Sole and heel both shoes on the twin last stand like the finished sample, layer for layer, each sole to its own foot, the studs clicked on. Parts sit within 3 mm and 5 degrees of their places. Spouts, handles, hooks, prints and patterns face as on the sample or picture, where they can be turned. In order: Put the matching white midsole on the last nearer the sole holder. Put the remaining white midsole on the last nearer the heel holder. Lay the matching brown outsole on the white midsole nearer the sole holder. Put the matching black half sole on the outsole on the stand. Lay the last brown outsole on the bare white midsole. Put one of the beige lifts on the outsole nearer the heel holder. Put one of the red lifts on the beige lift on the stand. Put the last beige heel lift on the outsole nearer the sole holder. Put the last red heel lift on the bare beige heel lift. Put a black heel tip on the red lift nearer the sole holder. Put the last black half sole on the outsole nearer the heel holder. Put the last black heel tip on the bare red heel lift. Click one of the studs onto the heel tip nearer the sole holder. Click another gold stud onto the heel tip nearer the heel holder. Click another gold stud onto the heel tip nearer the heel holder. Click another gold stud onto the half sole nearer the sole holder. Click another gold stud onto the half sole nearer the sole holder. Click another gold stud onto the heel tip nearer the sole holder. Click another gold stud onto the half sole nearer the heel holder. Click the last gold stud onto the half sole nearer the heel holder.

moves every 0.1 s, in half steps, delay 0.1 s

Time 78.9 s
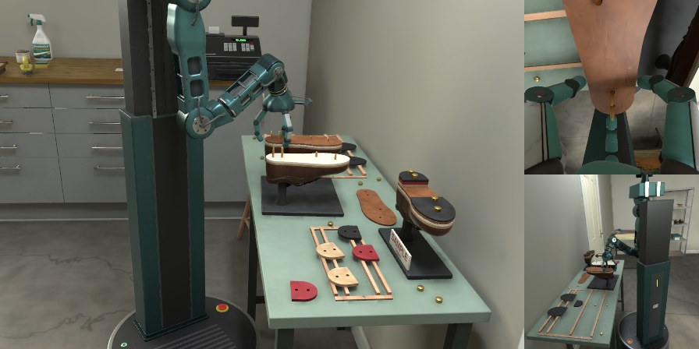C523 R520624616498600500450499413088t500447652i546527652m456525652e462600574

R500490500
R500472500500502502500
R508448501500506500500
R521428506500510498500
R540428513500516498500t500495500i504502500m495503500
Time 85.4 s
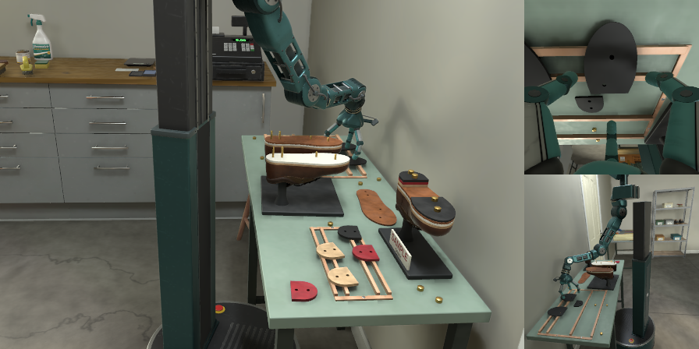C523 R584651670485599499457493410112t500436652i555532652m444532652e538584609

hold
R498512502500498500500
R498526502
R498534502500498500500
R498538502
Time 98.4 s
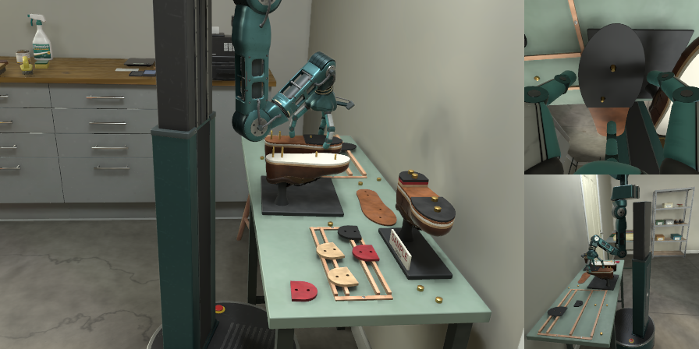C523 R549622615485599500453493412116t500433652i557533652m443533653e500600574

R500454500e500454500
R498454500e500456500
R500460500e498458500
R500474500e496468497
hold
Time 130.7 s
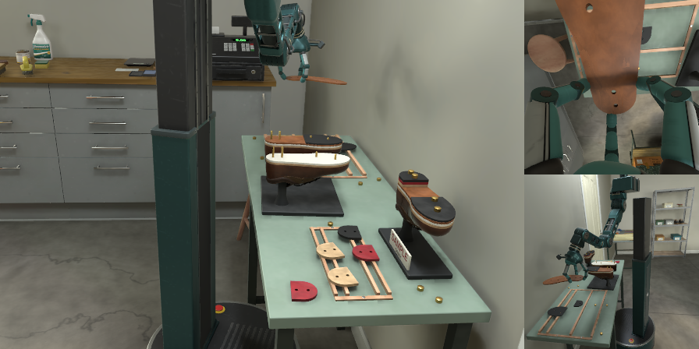C523 R539594711500600500451500413071t500456652i541524652m465520652e516560636

R500530500t501516496i478482493m515498497e500532500
R500542500t501516496i478482493m515498497e500544500
R500544500t501516496i478481493m515498497e500546500
R500538500t501516496i478481493m515498497e500542500
R500522498t501516496i478481493m515499497e500528500
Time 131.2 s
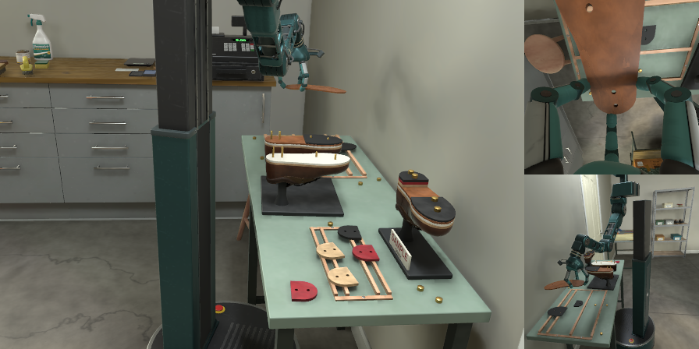C523 R539603711500600500451500413072t500456652i541524652m465520652e516568636

Rt501516496i478481493m515499497
Rt501516496i479481493m515499497
Rt501516496i479481493m515499497
Rt501516496i479481493m515499497
Rt501516496i478481493m516500497
Rt501516496i478481493m516500497 B498500499
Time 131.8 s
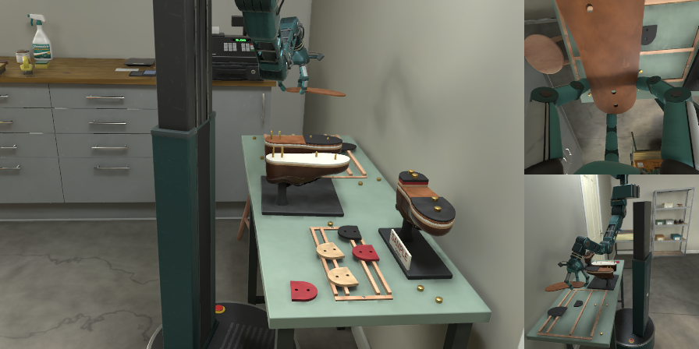C523 R539605711500600500451500413072t500456652i541524652m465520652e516571636

Rt501516496i479480493m516500497 B493500495
R498500500t501516496i479480493m516500497 B486500488
Rt501516496i479480493m516500497 B478500481
Rt501516496i479480493m516500497 B470501475
R496498501t501516496i479480493m516501497 B463501469
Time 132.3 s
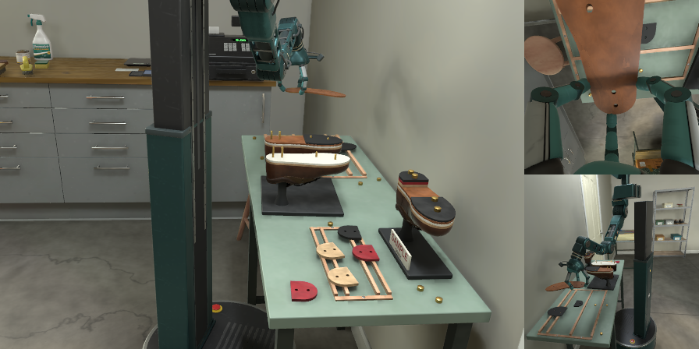C523 R538605711500600500449500414072t500456652i541524652m465520652e513571636

Rt501516496i479480492m516501497 B456501464
Rt501516496i479480492m516501497 B451502460
R500500500t501516496i479480492m516501497 B445502454
Rt501516496i479480493m516501497 B440503451
Rt501516496i480480493m516502497 B435503448
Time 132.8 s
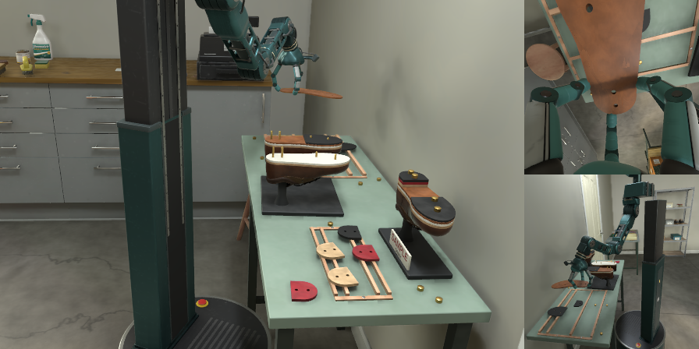C523 R533605708500600500437500422072t500456652i541524652m465520652e498571638

Rt501516496i480479493m516502497 B431504444
Rt501516496i479479493m516502497 B430504443
Rt501516496i479479493m516502497 B428504442
Rt501516496i480479493m516502497 B427504442
Rt501516496i480479493m516502497 B426504441
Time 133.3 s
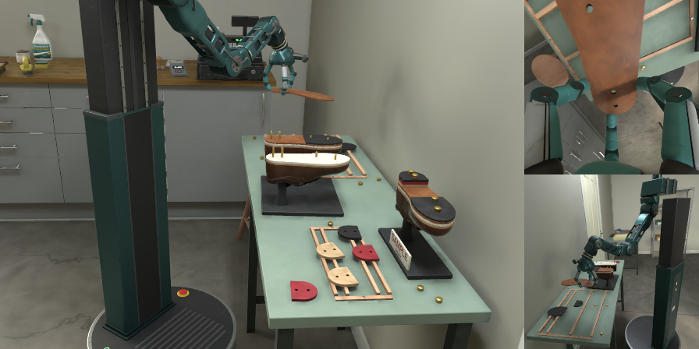C523 R524605707500600500423500437072t500456652i541524652m465520652e475571645

R500500500t501516496i480479493m516503497 B427504440
Rt501516496i480479493m516503497 B427504441
Rt501516496i480479493m516503497 B430504443
Rt501516496i480479493m516503497 B433504446
Rt501516496i480478493m516503497 B437504449
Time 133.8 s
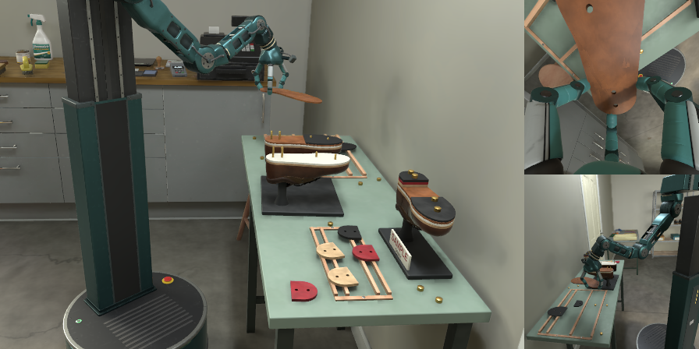C523 R515605707500600500412500453072t500456652i541524652m464521651e453572658

Rt501516496i480478493m516503498 B441503453
Rt501516496i480478493m516503498 B446503458
Rt501516496i480478493m516503498 B452502462
Rt501516496i480478493m516503497 B458502467
R502500500t501516496i481478493m516503497 B465501473
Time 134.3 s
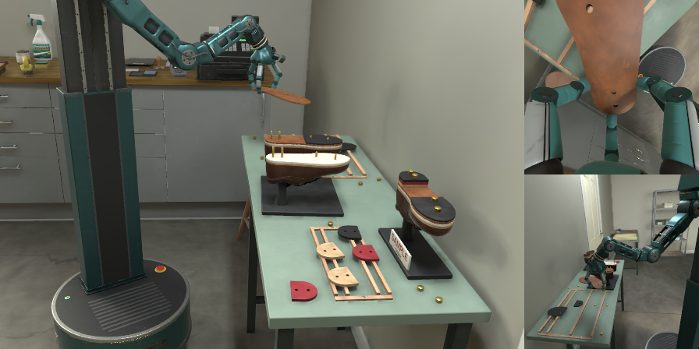C523 R508605709500600500404500471072t500456652i541524652m464521651e439572671

R502500498t501516496i481478493m516503498 B472501478
Rt501516496i480478493m516503498 B480501484
R500500498t501516496i480478493m516503498 B488501490
Rt501516496i481478493m516503498 B495501495
Rt501516496i481478493m516503498 B502501492
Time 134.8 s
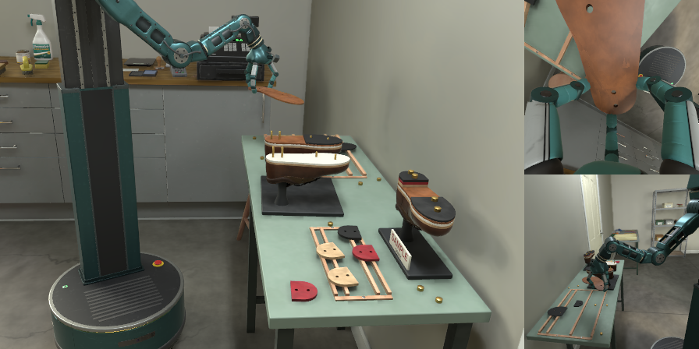C523 R504605711500600500402500478072t500456652i541524652m464521651e433571678

Rt501516496i481478493m516503498 B509501483
Rt501516496i481477493m516503498 B516500470
R503498494t501516496i481477493m516503498 B522500458
Rt501516496i481477493m516503498 B527499448
R501498494t501516496i481477493m516503498 B532499439
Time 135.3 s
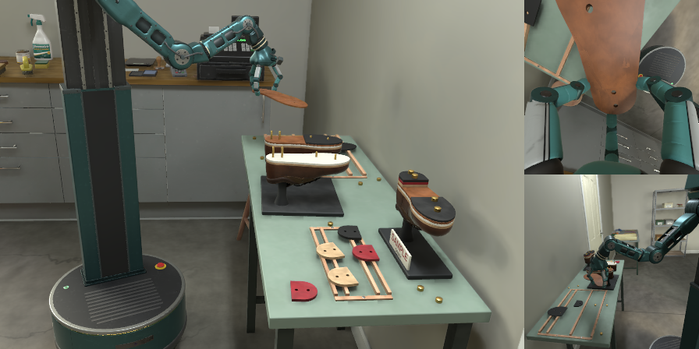C523 R509605698500600499401500484072t500456652i541524652m464521652e436571669

Rt501516496i481477493m516503498 B537498430
R499500496t501516496i481477493m516503497 B541497424
Rt501516496i481477493m516503497 B545496418
Rt501516496i481477493m516503497 B547496416
R499498496t501516496i481477493m515503498 B548496414
